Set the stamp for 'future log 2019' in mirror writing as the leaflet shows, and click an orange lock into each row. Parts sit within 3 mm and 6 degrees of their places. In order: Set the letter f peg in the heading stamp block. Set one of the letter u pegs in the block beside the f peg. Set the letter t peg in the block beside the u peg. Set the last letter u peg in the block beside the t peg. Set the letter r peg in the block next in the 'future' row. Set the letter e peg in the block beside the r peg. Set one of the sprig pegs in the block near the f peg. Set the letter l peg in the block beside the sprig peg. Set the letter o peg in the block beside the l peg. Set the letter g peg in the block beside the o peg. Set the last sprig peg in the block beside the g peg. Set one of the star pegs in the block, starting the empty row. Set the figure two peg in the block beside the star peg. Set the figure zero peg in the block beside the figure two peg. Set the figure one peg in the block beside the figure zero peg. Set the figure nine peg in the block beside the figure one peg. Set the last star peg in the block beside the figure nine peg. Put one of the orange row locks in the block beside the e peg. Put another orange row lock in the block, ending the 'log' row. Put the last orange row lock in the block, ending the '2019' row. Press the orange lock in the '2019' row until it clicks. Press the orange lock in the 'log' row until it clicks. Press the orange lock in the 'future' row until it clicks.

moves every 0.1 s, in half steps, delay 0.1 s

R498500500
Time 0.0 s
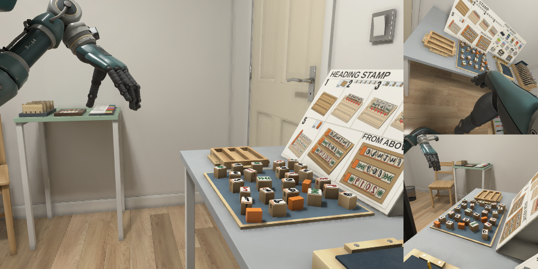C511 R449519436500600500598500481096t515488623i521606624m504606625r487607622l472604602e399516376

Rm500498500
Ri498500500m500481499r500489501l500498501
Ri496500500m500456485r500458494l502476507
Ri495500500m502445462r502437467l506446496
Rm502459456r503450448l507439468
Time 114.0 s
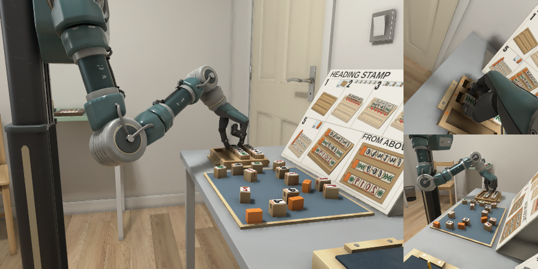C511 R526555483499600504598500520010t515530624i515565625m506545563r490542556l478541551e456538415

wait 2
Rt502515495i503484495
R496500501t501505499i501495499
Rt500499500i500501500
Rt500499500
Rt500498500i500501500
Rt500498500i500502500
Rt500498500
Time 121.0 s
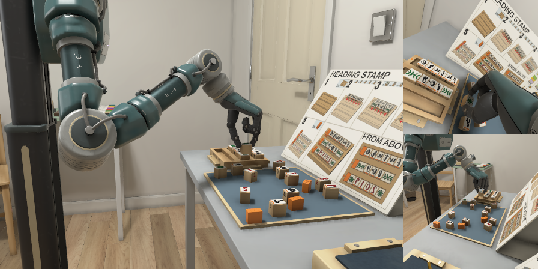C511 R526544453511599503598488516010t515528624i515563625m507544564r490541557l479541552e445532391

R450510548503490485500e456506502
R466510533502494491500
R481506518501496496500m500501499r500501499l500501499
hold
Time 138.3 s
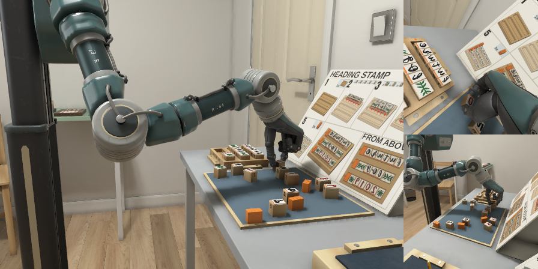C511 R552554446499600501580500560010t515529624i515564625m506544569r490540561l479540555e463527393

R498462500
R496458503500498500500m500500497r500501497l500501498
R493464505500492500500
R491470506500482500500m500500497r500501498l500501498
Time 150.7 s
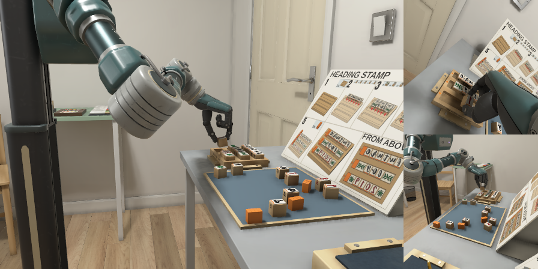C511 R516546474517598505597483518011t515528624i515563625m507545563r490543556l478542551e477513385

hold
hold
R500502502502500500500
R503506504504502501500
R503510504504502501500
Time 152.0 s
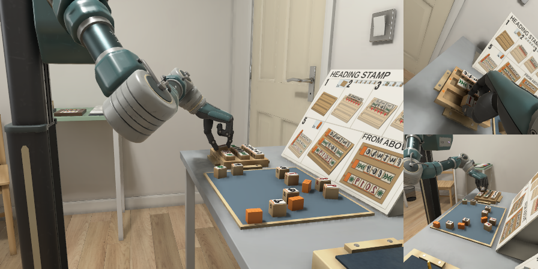C511 R517552475516598507597483517011t515528624i515563625m507545563r490543556l478542551e474514384

R504506497497500517500
R508508498496500521500
R508508498496500521500
R506506497497500515500
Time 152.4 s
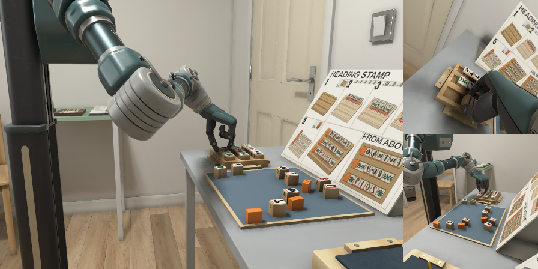C511 R518554474503600504598497518011t515528624i515563625m507545563r490543556l478542551e477513385

R502504498497500507500
R500502498
hold
hold
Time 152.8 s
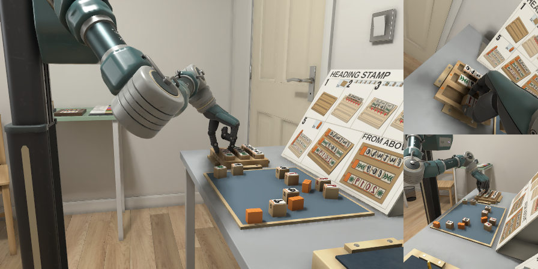C511 R518555473500600503598500518011t515528624i515563625m507545563r490543556l478542551e478513385

Rt501521493i503480493
R496502501t501510497i502490497
Rt500499500i500501500
hold
R496500501t500498500i500501500
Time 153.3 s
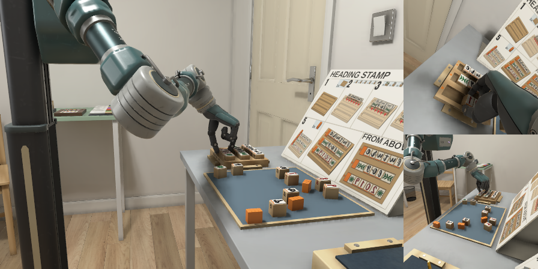C511 R518555473500600503598500518013t515527624i515565625m507545563r490543556l478542551e477513385

R496498501t500498500i500502500
R496494501t500497500i500503500
R498488500t500498500
R498484502
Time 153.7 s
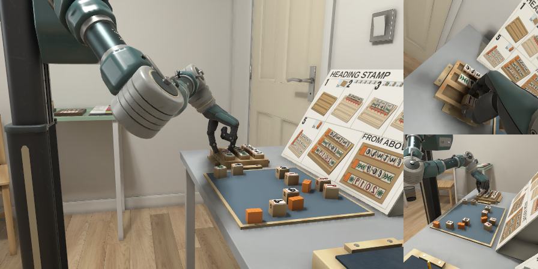C511 R518554473500600503598500517017t515524624i515568625m507545563r490543556l478542551e478513385

R498476502i500501500m500499505r500498504l501498502
R498470502m500498507r500499504l501497503e513484495
R503470493m499498507r500498507l500499504e513480491
R509474484500502500500m499500506l500499503
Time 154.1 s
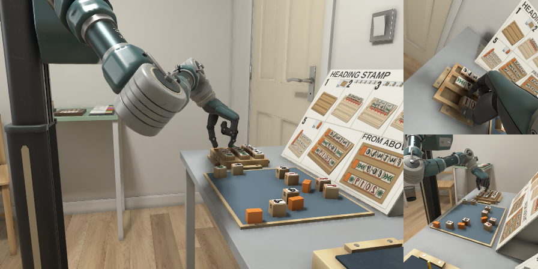C511 R518548472500600503598500517017t515524624i515569625m507542569r490541560l479539554e480510385

R521480470500504502500r500500504
R534486453500506500500m500501503r500500502l500500502
R548492434500510500500r500500502l501500502
R557496418500512500500r500500502
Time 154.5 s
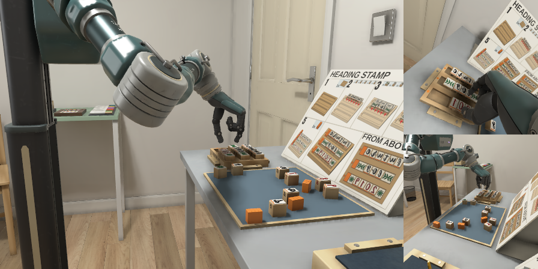C511 R524545465500600503599500514017t515524624i515569625m506543573r490540564l478539557e478504377

R560496411498512500500l501500502
R560498411498512500500r500500501
R562498412500512498500t500501500e482452459
R562498412500512498500m500500501l500500501
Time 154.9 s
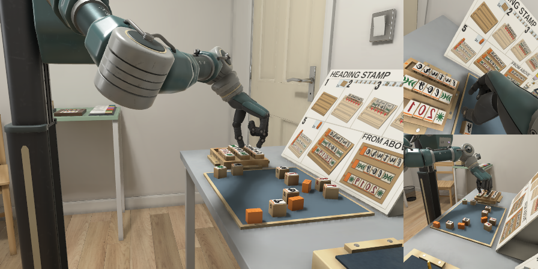C511 R537545445499600503600501505017t515524624i515569625m506543573r490540566l479539559e474495367

R560496411500512498500
R560498411500512500500
R560500411498512500500
R561500413498512498500
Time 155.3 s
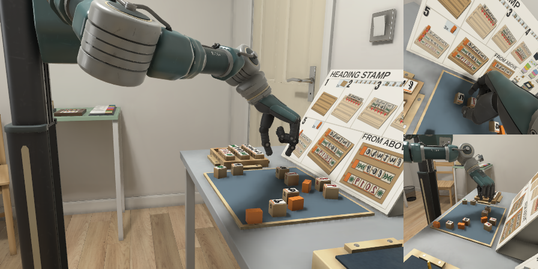C511 R551545426499600503600501496016t515525624i515569625m506543574r490540566l479539559e471488363

R556502420500510498500
R551506427500510498500
R541510439498508498500
R532512453500506500500
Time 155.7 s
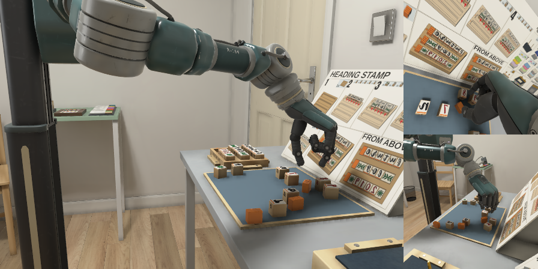C511 R565546407500600502599500488016t515525624i515569625m506543574r490540566l479539560e471487362

R521512470500504500500
R511508482
R503504493498502498500
R500500498
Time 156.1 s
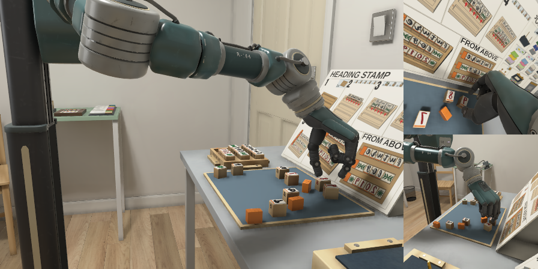C511 R568548402500600502599500486016t515525624i515569625m506543574r490540566l479539560e472488363

hold
hold
R497506507t500498500i500501500
R498516509
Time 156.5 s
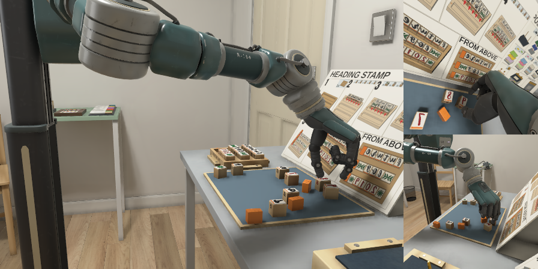C511 R568549402500600502599500486017t515524624i515569625m506543574r490540566l479539560e472488363

R499522506i500501500
R498522502
R496520503
R496516501
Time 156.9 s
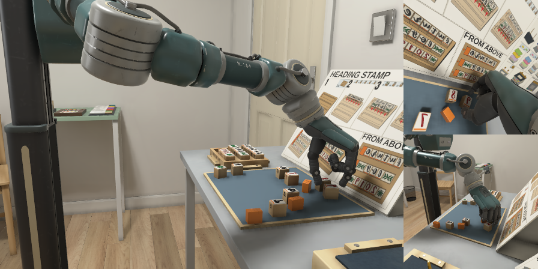C511 R568555403500600502599500486019t515523624i515570625m506543574r490540566l479539560e472490364

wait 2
R498498502
hold
Rt500503500i500497500
Rt500505500i500495500
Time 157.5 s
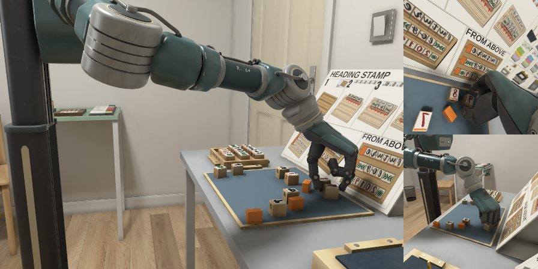C511 R568555403500600502599500486018t515523624i515570625m506543574r490540566l479539560e472491364

Ri500495500
Rt500504500i500495500
Rt500504500i500495500
Rt500504499i500495499
Rt501511497i502488496m500500497r500500497l500500498
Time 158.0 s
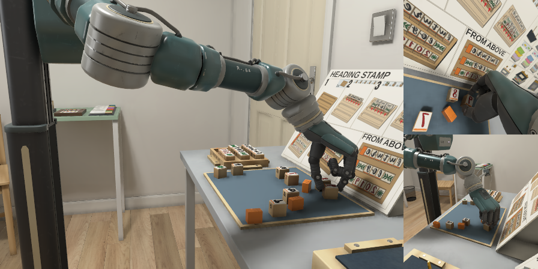C511 R568555403500600502599500486012t515527625i515565626m506543574r490540566l479539560e472491364

Rt502519494i503481493l501500497
Rt502521493i503480492m500500497r500500497
R498490502t502522493i503480493m500500497r500500497l501501497e501490496
R498480502m500500497r500500497
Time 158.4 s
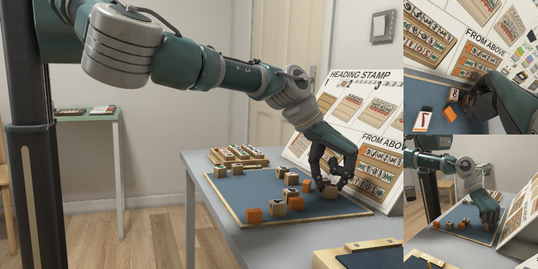C511 R568555403500600502599500486010t515528624i515564625m506543571r490540563l479539556e473490364

R498466500m500500497r500500497l500500498
R496460503m500500497r500500497l500500498
R493460507502498498500
R487464519t502521493m500500497r500501497l500501498
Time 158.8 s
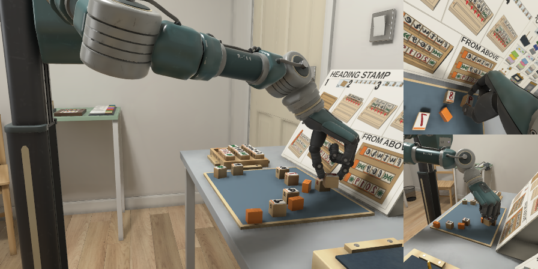C511 R568546404501600502599499486010t515529624i516564625m507543567r490540559l479540553e472487362

R476472533500496498500
R466480547500494498500m500500497l500501498
R454488566499492496500
R442492580499490494500m500501498r500501499l500501499
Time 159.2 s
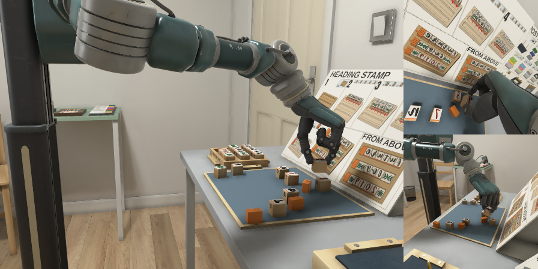C511 R561543413503600502599497490010t515529624i516564625m507543564r490541557l478541551e471486361

R438496588499488496500
R439496587499488496500
R439498587499490494500m500501500r499501499
R439498587501490494500e509522517
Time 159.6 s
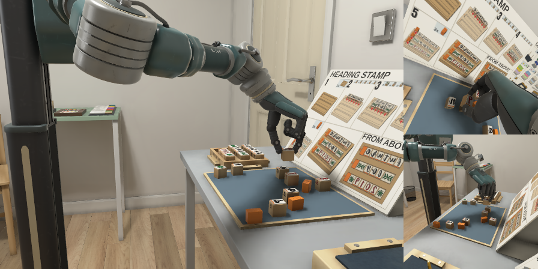C511 R547542434508600502600492499010t515529624i516564625m507545563r490542556l478542551e471491363

R439496587501488496500
R439496587499488496500
R438498588499490496500
R439498585501490494500
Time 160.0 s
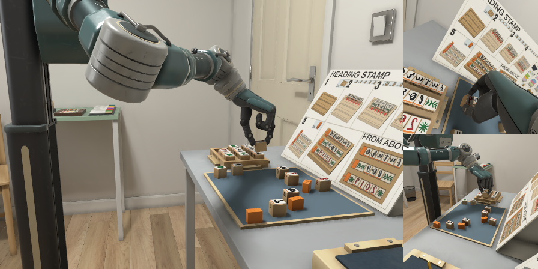C511 R536542450511599502599489506011t515529624i516564625m507545563r490543556l478542551e474498370

R439496585501488494500
R439498585501488496500e518542550
R442504580501490496500e516542552
R449508573499490496500e510542551
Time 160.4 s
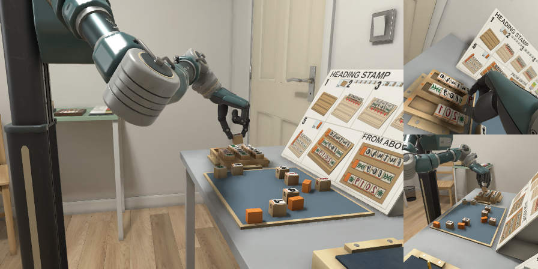C511 R523542468514599504598485514011t515529624i516564625m507545563r490543556l478542551e477508380

R457514561499492496500e504536544
R466516547502494498500
R476516531502496498500
R483512520
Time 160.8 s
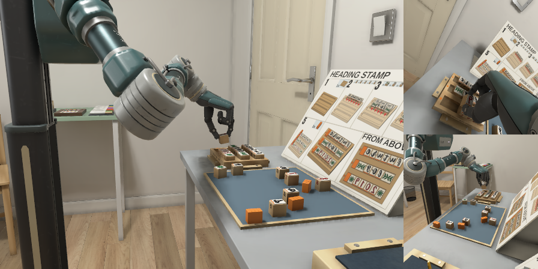C511 R516545478516599505597483519011t515529624i516564625m507545563r490543556l478542551e478515388

R492506510
hold
hold
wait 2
R498510502
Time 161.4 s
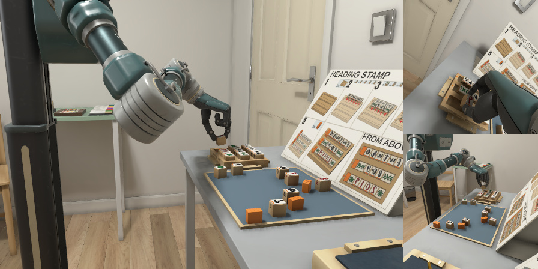C511 R516546479517598505597483519011t515529624i516564625m507545563r490543556l478542551e477516389

R499522504500502500500
R499524504500504500500
R498520502
R498514502
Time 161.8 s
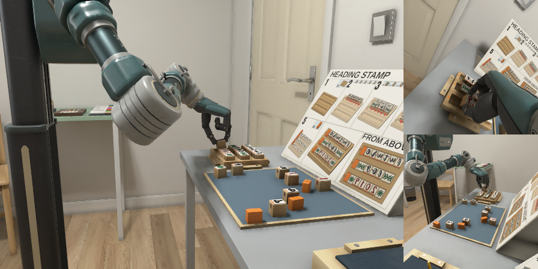C511 R516550480517598505597483517011t515529624i516564625m507545563r490543556l478542551e476518390

R496510501
R494506501
R494504499
R500504498498500509500
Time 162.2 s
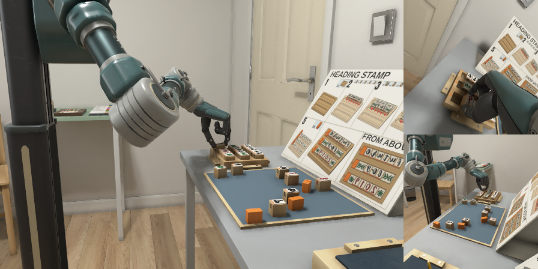C511 R515552479517598505597483517011t515529624i516564625m507545563r490543556l478542551e475518390

R506506499496498519500
R508510498494498524500
R507508497496500519500
R504506497496500513500
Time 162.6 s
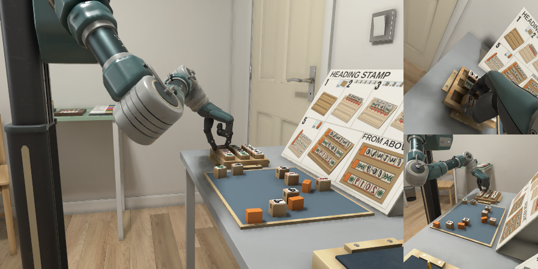C511 R517554479504600502598496518010t515529624i516564625m507545563r490543556l478542551e478517391

R502504498
hold
hold
hold
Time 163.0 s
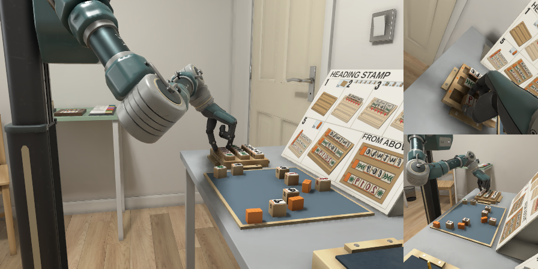C511 R517555478500600501598500518011t515529624i516564625m507545563r490543556l478542551e478516391

hold
R496500501t502515496i502484495e503494495
R494500501t501505499i501494499
Rt500499500i500501500
Rt500499500i500501500
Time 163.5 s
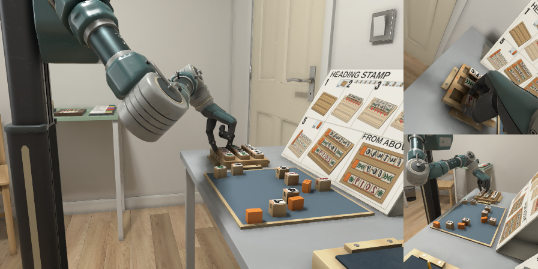C511 R517555478500600501598500518012t515528624i516566626m507545563r490543556l478542551e479516391

R496498501t500498500i500501500
R496494501t500498500i500501500
R498488500t500497500i500501500
R498484502t500498500i500501499
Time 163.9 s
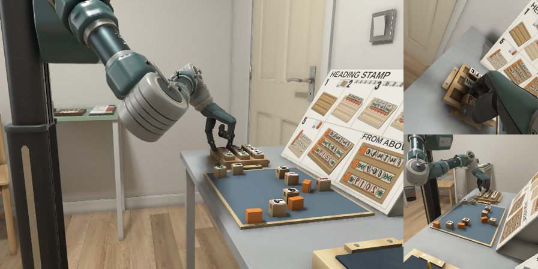C511 R516553478500600501598500518016t515526624i516568626m507545563r490543556l478542551e479515391

R498476502r500500501
R498470500i500501500m500499505r500498503l500499501
R499470494500498500500m500499506r500498506l501498505
R497474484500496500500m500500506r500499504l500499504
